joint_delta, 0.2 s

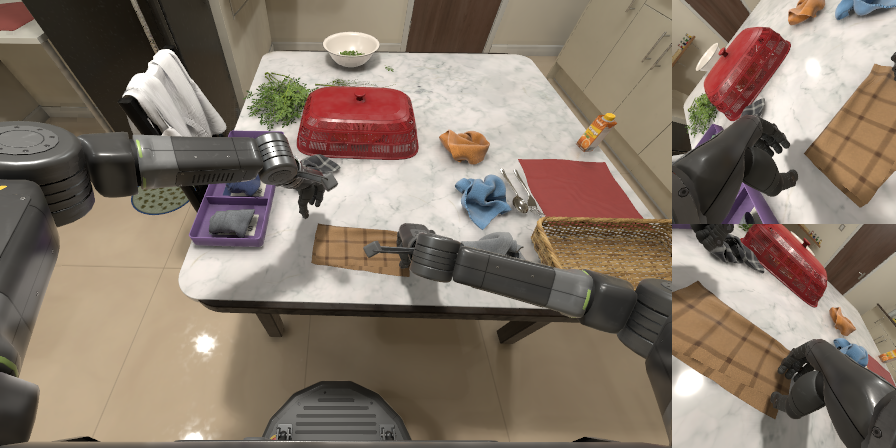R joints 47 43 -79 112 13 -74 82, 442 -160 26, 4 0 -100, 99 -10 4, 28, tips 15 25 124, 21 68 125, 4 69 126, -13 69 122, -28 71 109. L joints 86 24 -109 83 65 -46 48, 543 62 85, -13 5 -99, -90 42 14, 34, tips 15 -22 124, 21 -72 126, 4 -72 125, -13 -72 121, -28 -73 110. Torso joints 319. Base. Head 0 52. Camera 79 -1 641, 60 0 -80, 0 -100 0

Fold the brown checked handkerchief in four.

R484504504519480470530506t500496500i500504500m500504500r500504500l500504500 L500500500499500500500499t500500500i500500500m500500500r500500500l500500500 B500500500 E499499
